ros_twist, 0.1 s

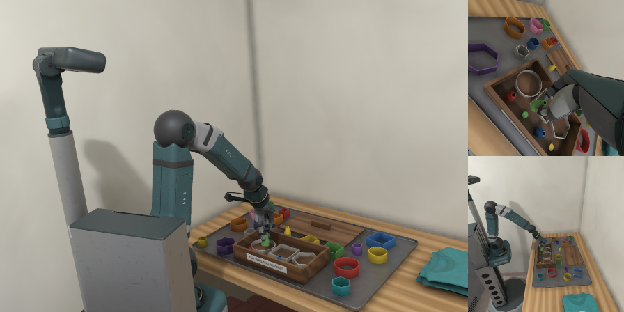R 457 -96 97, -19 -6 -98, 98 -12 -18, 5, tips 15 32 124, 16 60 125, 7 44 66. Camera -779 -575 780, 87 40 -29, 39 -92 -8

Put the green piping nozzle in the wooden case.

twist: {linear: {x: -0.025, y: -0.007, z: -0.066}, angular: {x: 0.00, y: 0.00, z: 0.00}}
gripper: {position: 0.000}
thumb: {thumb_x: 0.000, thumb_y: 0.000, thumb_z: 0.000}
index: {index_x: 0.000, index_y: 0.000, index_z: 0.000}
middle: {middle_x: 0.000, middle_y: 0.000, middle_z: 0.000}
